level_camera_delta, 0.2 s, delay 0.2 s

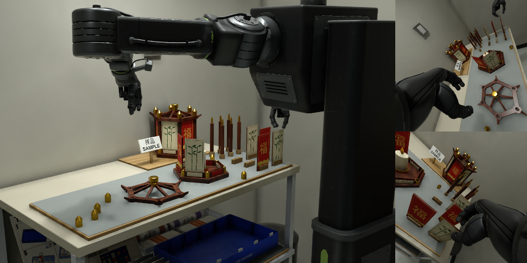R 298 344 1643, 0 100 0, -71 0 71, 22, tips 13 22 104, 20 56 106, 5 57 105, -8 34 55, -18 33 50. L -181 222 1292, 0 100 0, -9 0 -100, 43, tips 12 -11 104, 20 -67 105, 6 -67 105, -8 -34 55, -18 -33 50. Base. Camera 507, 0 22 98, 100 0 0

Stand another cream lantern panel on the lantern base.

R498533503500499499500t500500500m499499499r500500501l500499500 L500500500500500500499t500500500i500500500r500500500l500500500 B500500500
